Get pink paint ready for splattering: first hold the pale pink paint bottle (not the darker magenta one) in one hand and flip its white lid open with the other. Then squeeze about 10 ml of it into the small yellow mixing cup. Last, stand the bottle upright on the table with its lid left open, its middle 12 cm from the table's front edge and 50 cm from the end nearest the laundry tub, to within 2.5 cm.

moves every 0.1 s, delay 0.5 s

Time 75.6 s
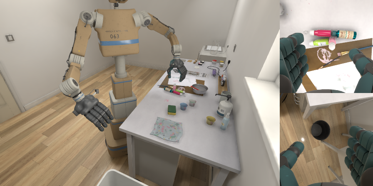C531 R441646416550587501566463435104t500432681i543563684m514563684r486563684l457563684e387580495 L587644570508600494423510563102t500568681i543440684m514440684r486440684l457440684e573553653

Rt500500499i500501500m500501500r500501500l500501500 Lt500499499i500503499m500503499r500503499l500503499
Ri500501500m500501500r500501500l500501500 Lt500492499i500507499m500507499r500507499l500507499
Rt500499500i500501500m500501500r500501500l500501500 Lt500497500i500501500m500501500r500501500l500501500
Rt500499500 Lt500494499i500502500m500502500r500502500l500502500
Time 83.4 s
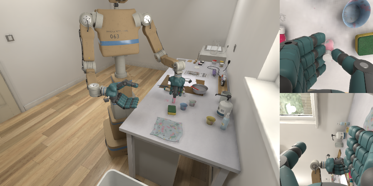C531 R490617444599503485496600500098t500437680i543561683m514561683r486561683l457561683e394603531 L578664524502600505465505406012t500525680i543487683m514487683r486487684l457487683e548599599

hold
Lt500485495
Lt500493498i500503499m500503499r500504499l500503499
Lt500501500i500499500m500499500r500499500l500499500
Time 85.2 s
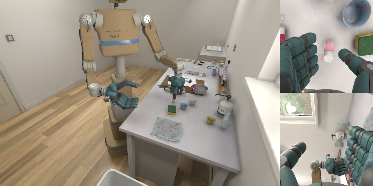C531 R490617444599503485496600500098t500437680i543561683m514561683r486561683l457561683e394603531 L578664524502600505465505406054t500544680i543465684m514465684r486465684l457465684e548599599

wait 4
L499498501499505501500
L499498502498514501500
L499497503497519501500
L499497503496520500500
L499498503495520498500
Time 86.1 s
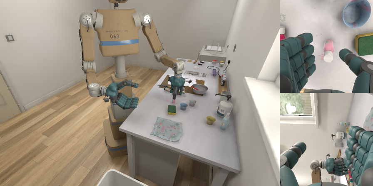C531 R490617444599503485496600500098t500437680i543561683m514561683r486561683l457561683e394603531 L578664524502600505465505406060t500545680i543459683m514459683r486459683l457459683e548599599

L498500503493519496500
L498500502492518494500
L498500502491517493500
L498500502489516492500
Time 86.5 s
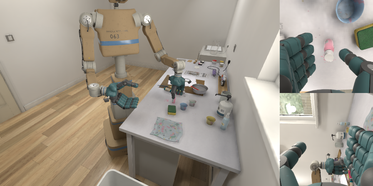C531 R490617444599503485496600500098t500437680i543561683m514561683r486561683l457561683e394603531 L578663525502600501446502416060t500545680i543459683m514459683r486459683l457459683e548599601

L498501503488516492500
L499502503488516493500
L499502503488516494500
L500502503488516495500
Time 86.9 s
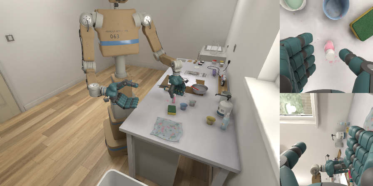C531 R490617444599503485496600500098t500437680i543561683m514561683r486561683l457561683e394603531 L578664525507599490424499435060t500545680i543459683m514459683r486459683l457459683e546599609

L500503503487516496500
L500503503487517497500
L500503503487517497500
L500503503486516498500
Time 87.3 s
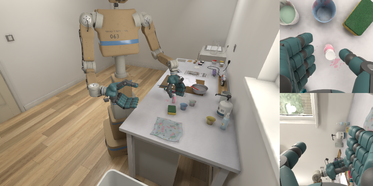C531 R490617444599503485497600500098t500437680i543561683m514561683r486561683l457561683e394603531 L578665526513595471410499456060t500545680i543459683m514459683r486459683l457459683e542599622

L500503503486516499500
L501503503486516500500
L502503502486516500500
L502502502490512500500
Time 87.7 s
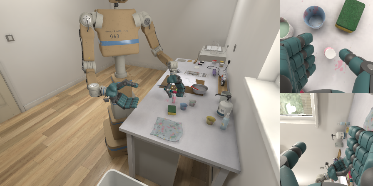C531 R490617444599503485496600500098t500437680i543561683m514561683r486561683l457561683e395603531 L578667526509587452402499481060t500545680i543459683m514459683r486459683l457459683e542596633

hold
L499498500499501500500
hold
hold
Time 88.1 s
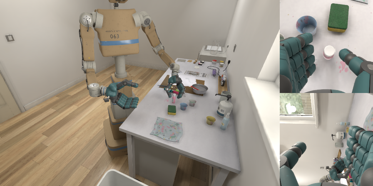C531 R490617444599503485496600500098t500437680i543561683m514561683r486561683l457561683e394603531 L578669527495575434400499506060t500545680i543459683m514459683r486459683l457459683e545591640

hold
L498500500
L495505498t500495500i500505500m500505500r500505500l500505500
L492509496
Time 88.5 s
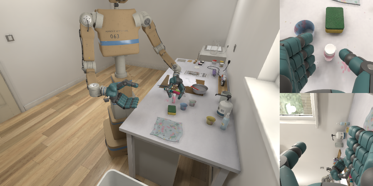C531 R490617444599503485496600500098t500437680i543561683m514561683r486561683l457561683e394603531 L579669527490571430401500514060t500545680i543459683m514459683r486459683l457459683e547590640

L493506496t500495500i500505500m500505500r500505500l500505500
L497501498t500495500i500505500m500505500r500505500l500505500
Lt500495500i500505500m500505500r500505500l500505500
Lt500495500i500505500m500505500r500505500l500505500
Lt500495500i500505500m500505500r500505500l500505500
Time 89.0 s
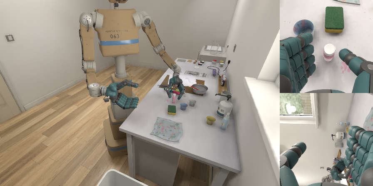C531 R490617444599503485496600500098t500437680i543561683m514561683r486561683l457561683e394603531 L578671526490571430401500514059t500544680i543460683m514460683r486460683l457460683e546591639

Lt500495500i500505500m500505500r500505500l500505500
Lt500495500i500505500m500505500r500505500l500505500
Lt500495500i500505500m500505500r500505500l500505500
Lt500495500i500505500m500505500r500505500l500505500
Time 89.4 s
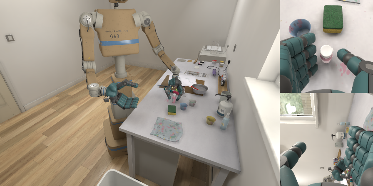C531 R490617444599503485496600500098t500437680i543561683m514561683r486561683l457561683e394603531 L577673525490571430401500513047t500539680i543466683m514466683r486466683l457466683e545592637

Lt500495500i500505500m500505500r500505500l500505500
Lt500495500i500505500m500505500r500505500l500505500
Lt500495500i500505500m500505500r500505500l500505500
Lt500501500i500505500m500505500r500499500l500505500
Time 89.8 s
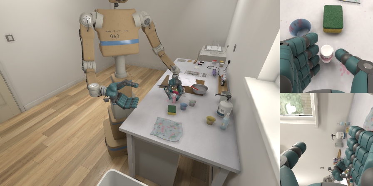C531 R490617444599503485496600500098t500437680i543561683m514561683r486561683l457561683e394603531 L577673525490571430401500513037t500534680i543472683m514472683r486472683l457472683e545592637

Lt500501500i500505500m500505500r500499500l500505500
Li500506500m500506500l500506500
hold
Li500506500m500506500l500506500
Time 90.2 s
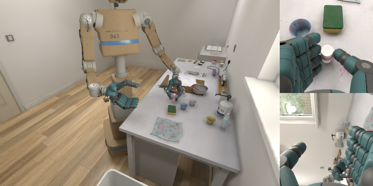C531 R490617444599503485496600500098t500437680i543561683m514561683r486561683l457561683e394603531 L577673525490571430401500513027t500530680i543477683m514477683r486477683l457477683e545592637

Li500506500m500506500l500506500
Li500506499m500506499l500506499
Li500507499m500507499l500507499
hold
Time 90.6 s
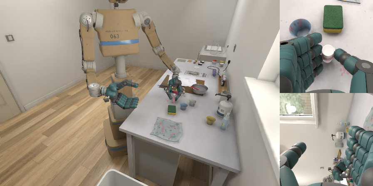C531 R490617444599503485496600500098t500437680i543561683m514561683r486561683l457561683e394603531 L577673525490571430401500513025t500531681i543481684m514481684r486481684l457481684e545592637

hold
Lt500498499i500506499m500506499l500506499
Li500506499m500506499l500506499
hold
Lt500498499
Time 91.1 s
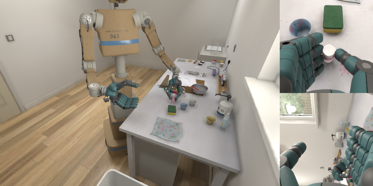C531 R490617444599503485496600500098t500437680i543561683m514561683r486561683l457561683e394603531 L577673525490571430401500513024t500533681i543482684m514482684r486482684l457482684e545592637

Lt500491497i500504498m500504498r500504498l500504498
Lt500483494i500507497m500507497r500507497l500507497
Lt500476492i500510496m500510496r500510496l500510496
L499495501
L499477501t500479494
L498458499499501499500
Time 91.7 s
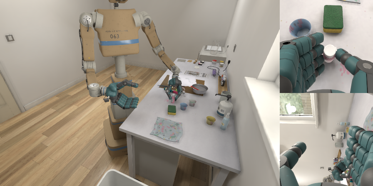C531 R490617444599503485496600500098t500437680i543561683m514561683r486561683l457561683e394603531 L577673525490571430401500514024t500534681i543484684m514484684r486484684l457484684e545592637

L494451493
L489454486500502500500
L484459476500503501500
L479464467500504501500
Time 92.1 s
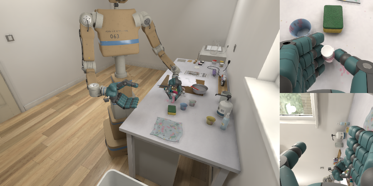C531 R490617444599503485496600500098t500437680i543561683m514561683r486561683l457561683e394603531 L577672525490571430401500513020t500531679i543485683m514485683r486485683l457485683e545592638

L474470459499505500500
L471475454499505500500
L469477452499505500500
L469476451500505500500
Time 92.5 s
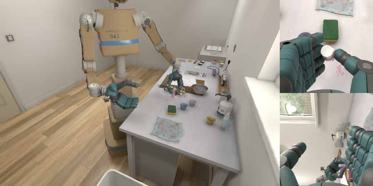C531 R490617444599503485497600500098t500437680i543561683m514561683r486561683l457561683e394603531 L575654522490571430401501515020t500531679i543485683m514485683r486485683l457485683e551586643

L469476452500506500500
L470476452500506500500
L470477453500505500500
L469476452499505500500t500480494m500511496
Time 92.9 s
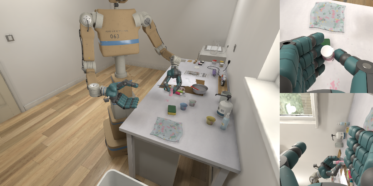C531 R490617444599503485496600500098t500437680i543561683m514561683r486561683l457561683e394603531 L565642505485571431402500521020t500531679i543485683m514485683r486485683l457485683e550592631

L469477452499505500500
R501499501500500499500 L469476452500505500500
R515506501500500496500 L470476453500506500500
R530512500499500493500 L470476453499506500500
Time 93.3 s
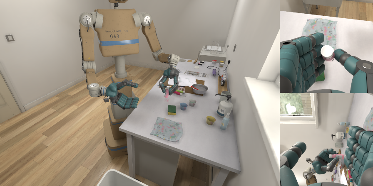C531 R490617444599503485496600500098t500437680i543561683m514561683r486561683l457561683e394603531 L552633484480571432404500529020t500531679i543485683m514485683r486485683l457485683e543601607

R535512498499500493500 L471477453499505500500
R532508497500500495500 L473479456500504500500
R527503497500500498500 L482485474
R522500497 L493493493499501500500
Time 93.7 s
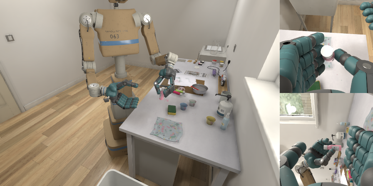C531 R490617444599503485497600500098t500437680i543561683m514561683r486561683l457561683e395603531 L539623462475571434407500536020t500531679i543485683m514485683r486485683l457485683e535602583

R513498499
L501498504499500500500
hold
hold
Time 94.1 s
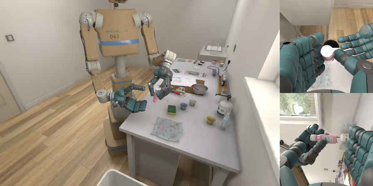C531 R504623443599493485507600499098t500437680i543561683m514561683r486561683l457561683e406601525 L526614441469571436410500543020t500531679i543485683m514485683r486485683l457485683e529596560

L499499500
hold
hold
R500498501500499501500
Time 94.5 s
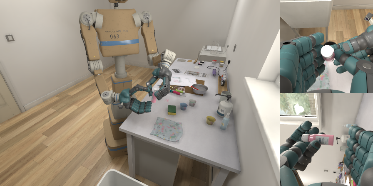C531 R510623442599493485507600499098t500436680i543561683m514561683r486561683l457561683e411599522 L525613439469570436410500544020t500531679i543485683m514485683r486485683l457485683e528595558

R501499501501499503500
R502499500502498504500
R502500500502498504500
R502499500501498504500t500500501
